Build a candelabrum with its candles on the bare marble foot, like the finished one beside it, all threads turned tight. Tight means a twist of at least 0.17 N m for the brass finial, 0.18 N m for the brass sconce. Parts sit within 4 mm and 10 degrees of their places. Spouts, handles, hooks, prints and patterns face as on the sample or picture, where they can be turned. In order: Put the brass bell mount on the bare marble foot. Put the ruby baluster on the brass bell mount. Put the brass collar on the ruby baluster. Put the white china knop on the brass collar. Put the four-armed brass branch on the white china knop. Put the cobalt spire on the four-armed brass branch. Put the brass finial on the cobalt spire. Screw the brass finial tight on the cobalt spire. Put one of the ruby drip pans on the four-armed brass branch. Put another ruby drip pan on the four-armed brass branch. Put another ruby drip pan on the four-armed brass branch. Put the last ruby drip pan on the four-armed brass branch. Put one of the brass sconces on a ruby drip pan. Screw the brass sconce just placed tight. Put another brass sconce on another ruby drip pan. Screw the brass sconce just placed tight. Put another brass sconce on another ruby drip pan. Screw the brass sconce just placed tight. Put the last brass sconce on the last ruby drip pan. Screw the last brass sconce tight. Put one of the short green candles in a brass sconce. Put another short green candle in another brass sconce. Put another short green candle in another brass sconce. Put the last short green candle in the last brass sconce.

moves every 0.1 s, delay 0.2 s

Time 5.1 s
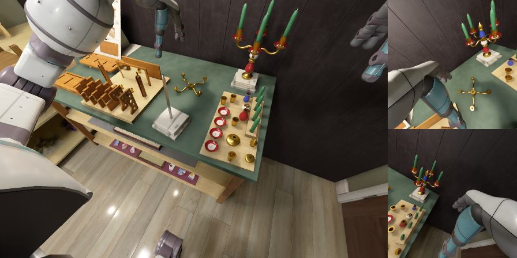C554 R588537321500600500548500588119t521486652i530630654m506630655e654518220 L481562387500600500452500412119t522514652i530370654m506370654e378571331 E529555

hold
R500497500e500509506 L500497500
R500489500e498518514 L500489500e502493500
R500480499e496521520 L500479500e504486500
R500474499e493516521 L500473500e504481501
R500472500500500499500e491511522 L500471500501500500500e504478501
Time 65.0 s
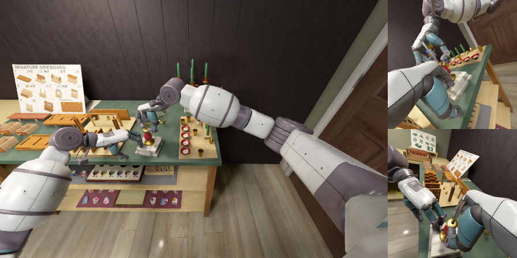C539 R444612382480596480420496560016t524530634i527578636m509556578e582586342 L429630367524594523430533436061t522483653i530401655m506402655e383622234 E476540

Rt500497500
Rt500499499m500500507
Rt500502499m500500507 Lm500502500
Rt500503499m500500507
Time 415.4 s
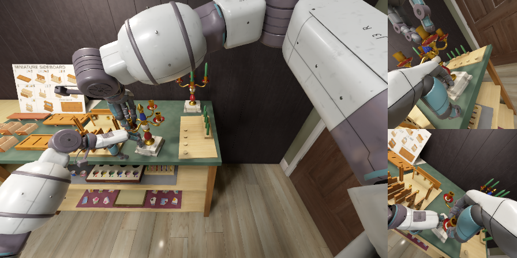C539 R438585361501600500484501599021t521537653i534579654m509578654e551500347 L429630367526593526431536437061t522483653i530401654m506401654e383623233 E476540

R500501503499453502500i500498500e540508499
R500501503499458502500
R499501503499462502500m500499500e521513501 L500516500m501508502
R499502503499465501500
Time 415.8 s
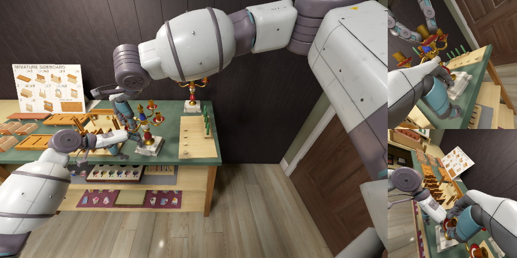C539 R438585361501600500425501566021t521537653i534578654m509579654e569504348 L429630367526593526431536437061t522483653i530401654m506401654e382623233 E476540

R499502504499467501500
R499502503499467501500e506532507
R500503503498467500500
R499502503498466500500
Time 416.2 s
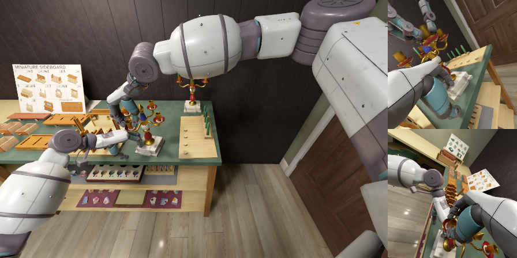C539 R438585362501600501403500523020t521537653i534577654m509578654e576510349 L429630367526593526431536437061t522483653i530401654m506401655e383623233 E476540

R499502503499465500500
R499502503499461500500 Lm500508500
R499502503499459500500t501500501i499502501e471528507
R498502503499461500500t501503501i499498501
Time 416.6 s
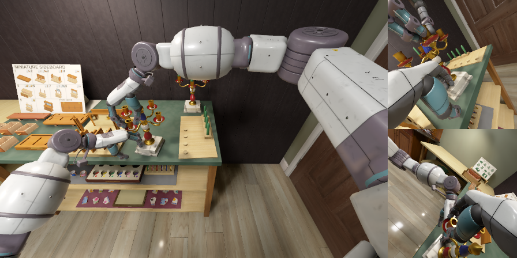C539 R438585362500600501403500475020t520537653i534577654m509578654e574524352 L429629367526593526431536437061t522483653i530401654m506401655e383623233 E476540

R498502502499467499500t501504500i500497500
R498503501499479499500t500506500i500495500
Rt501506498i500498499m500497499
R500502502500507499500t502517494i499494497m499493497e504493500
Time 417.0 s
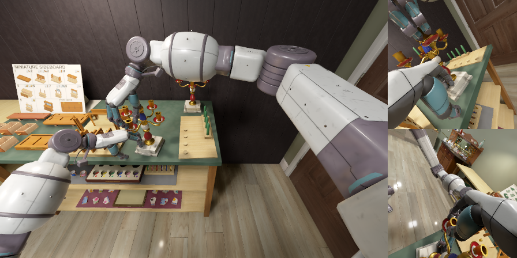C539 R438585362499600500427499431018t521539654i534577655m509578654e564534354 L429629367526593526431536437061t522483653i530401654m506401654e383623233 E476540

R500502502500520499500t503526490i498489496m499488495
R499501501500532499500t503527490i498488496
R499500501499539500500t504529489i497486496m499487495e532476494
R499501501499541500500i497487495
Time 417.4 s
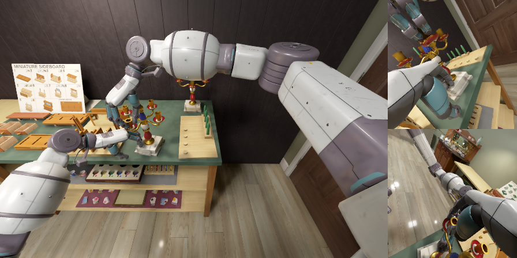C539 R438584362500600500418500442013t521542652i534575654m509576653e564532354 L429629367526593526431536437061t522483653i530401654m506401654e383623233 E476540

R499500501500539500500t504528489 Lm500508501
R499501501500536500500t503526490i498487495m500489495
R499501501500535501500t503525491i498488496e508463491 L500517500
R499501501500534501500t503524491i498489496m500490496
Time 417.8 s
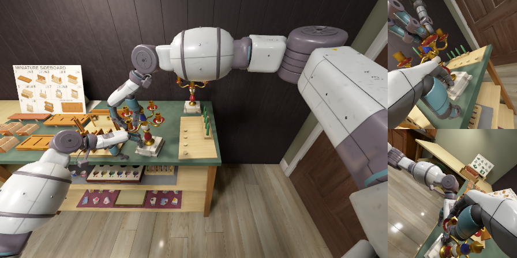C539 R438586362501600499400501493012t521542653i533575654m508575653e574523352 L429631368526593526431536437061t522483653i530401654m505401654e383623233 E476540

R499501501500534500500t503523492e498475494
R498501502500534500500t503522492i498490497m499491496
R498501502500536499500
R498501502500538499500t503521493
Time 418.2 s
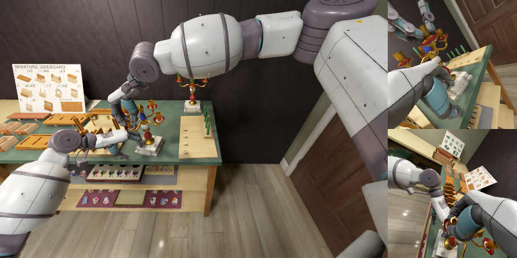C539 R439585362500600499408500540013t521542653i533575654m509576654e576509349 L429629367526593526431536437061t522483653i530401654m506401654e383623233 E476540

R497501502500542499500 L500516500
R498502502500547499500m500491496e461482498
R498501502500551499500
R498501503501552498500e444483495
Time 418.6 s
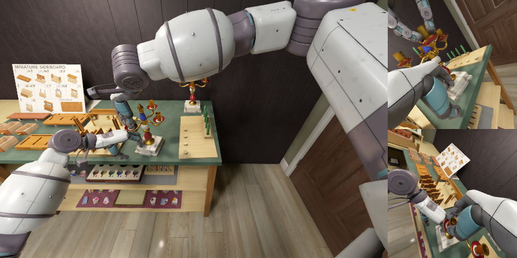C539 R438585361500600499442501582013t521542653i533575654m508575653e569505348 L429629367526593526431536437061t522483653i530401654m506401654e383623233 E476540

R498502503500553498500
R498502503500553498500e442493493
R499502503500547498500 Lm501509501
R499501502500538498500
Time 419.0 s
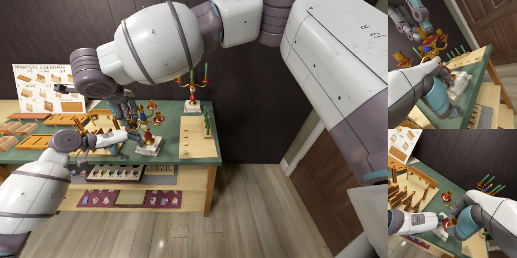C539 R438585362499600499511501599013t521542653i533575654m508575653e549499347 L429629367526593526431536437061t522483653i530401654m506400655e383623234 E476540

R500502502499525498500
hold
Rt502518494i499493497m500493497
Rt503520493i499491497m500492497
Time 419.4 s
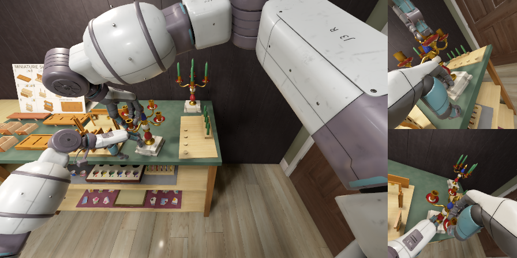C539 R438585362499600500554500584013t521542653i533575654m508575653e534500345 L429629367526593526431536437061t522483653i530401654m506400655e383623233 E476540

Rt503521493 Lm500510500
Rt502515495i499493498m500494498
R499502502t500504499i499498499m500498499
R499502502499498500500t500499500i499500500m500500499
R499502501499488500500i500501500m500501500e508496500
R499502501500476500500t500499500i500501500m500501500
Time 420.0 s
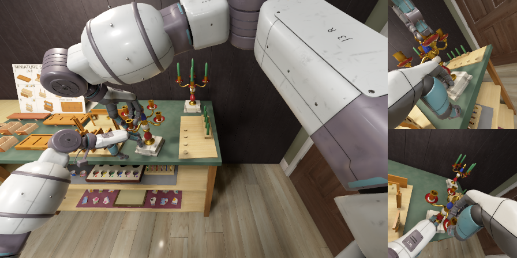C539 R438585361500600500555500584014t521541653i534575654m509576654e533500345 L429629367526593526431536437061t522483653i530401654m506401654e383623233 E476540

R500502501500462500500i500501500m500501500e536496504
R500502502500453500500t500498500i500502500m500502500
R501501502499449501500e555504506
R501502502499448501500
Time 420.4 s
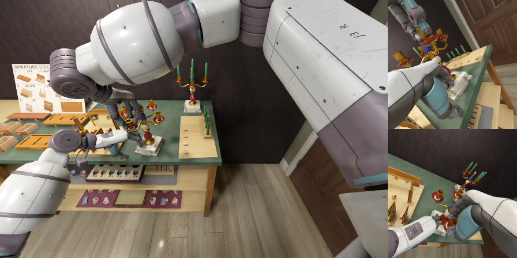C539 R438585361501600500527500596018t521539653i534578654m508578654e540499346 L429629367526593526431536437061t522483653i530401654m506401654e383623233 E476540

R500501502499448501500i500499500e556513504
R500503502499449501500t500499500i500499500e551517503
R500501503499454502500i499500500e540508499
R500501504499459502500i500501500
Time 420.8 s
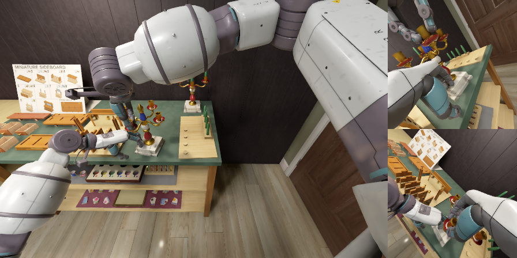C539 R438585361502600500457501590021t521538653i534579654m508579654e561502348 L429629367526593526431536437061t522483653i530401654m506401654e382623233 E476540

R499501503499463502500t500499500e522510500
R499502503499465501500
R499501504499467501500m501500501
R499501504498468501500i500501500e508535508
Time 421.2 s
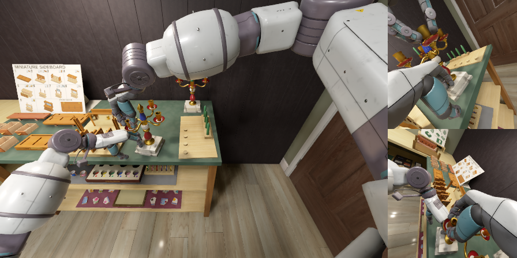C539 R438585361501600501414501551022t521537653i533579654m508579654e573505348 L429629367526593526431536437061t522483653i530401654m506401654e383623233 E476540

R499502503498467501500
R499503503498466500500
R498503503499464500500
R498502503499462500500m500501500e479533508
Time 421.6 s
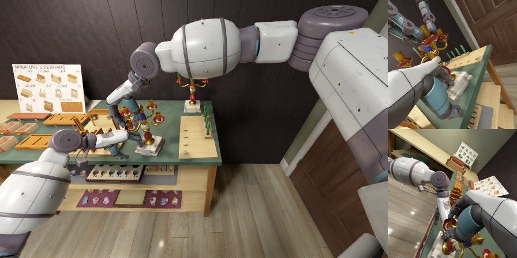C539 R438585362500600501400500507023t521536653i534580654m509579655e576516350 L429629367526593526431536437061t522483653i530401654m506401654e383623233 E476540

R498502502499459500500m500499500
R498502502499461500500t501504500i500497500m500495500e469520505
R498502502498466499500i500496500
R498501502499478499500t500504500i500496500m500495500
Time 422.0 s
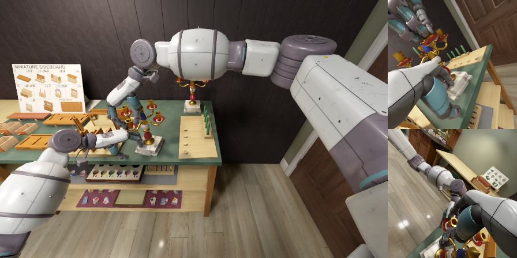C539 R438585362500600501407500463023t521536653i534580654m509580655e570529353 L429629367526593526431536437061t522483653i530401654m506401654e383623233 E476540

R498502501499490499500t500499500i500499500m500499499
Rt500509497i499497499m499496498 Lm500510501
Rt502522493i498492497m499491496
Rt503532488i498487495m499486494
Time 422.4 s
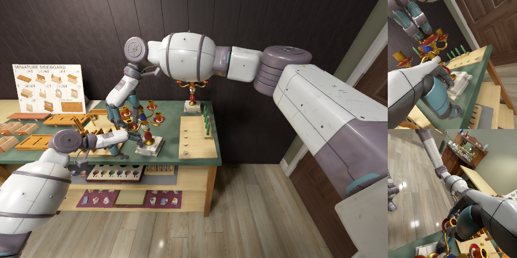C539 R438585362499600500429500429017t522538653i534577654m509575655e561534354 L429630367526593526431536437061t522483653i530401654m506401654e383623233 E476540

R499502501m499486494
R498502500i498487496
R498502500499501499500t503528489 Lm500509501
R498502500499507499500t503527490i498488496m499488495
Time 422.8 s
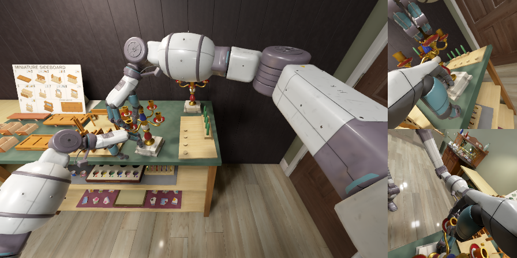C539 R438586362500600500429500429013t521541653i533575654m509574654e561534354 L429630367526593526431536437061t522483653i530401654m506402655e383623233 E476540

R498502500500514500500t503526491i499489496m500489495
R499502500500521500500t503524492i499490497m500490496e521489498
R500502500500525500500t503523492i498491497
R499502500499528500500t503522493i498492498m499490496
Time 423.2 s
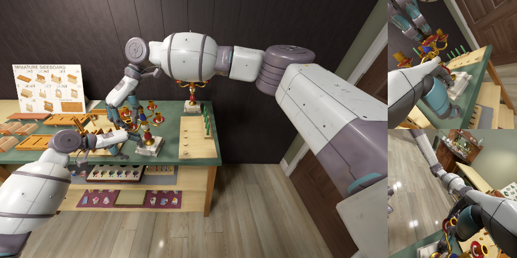C539 R438586362500600500421500439013t520541653i534574654m509573654e563534354 L429630367526593526431536437061t522483653i530401654m506401655e383623233 E476540

R499502500499529501500t504521493i498493497m499491496e523481495
R499502500500529501500t504520493
R499502500500528500500t505519494i499494498 Lm500509500
R498502500500528500500t505520494i499493498
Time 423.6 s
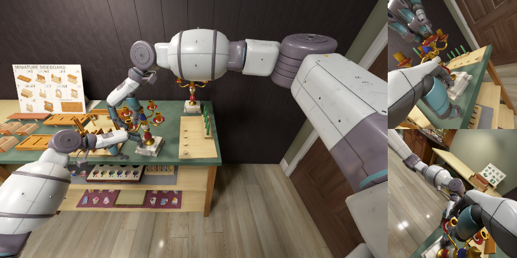C539 R438586362501600499404500473013t519541653i533574654m508574654e571528353 L429630367526593526431536437061t522483653i530401654m506401655e383623233 E476540

R498501500500528500500t506523492i499492497m500489495e507470493 Lm501508500
R499501500500529500500
R499502500500527500500
R498501500500523501500e496479495
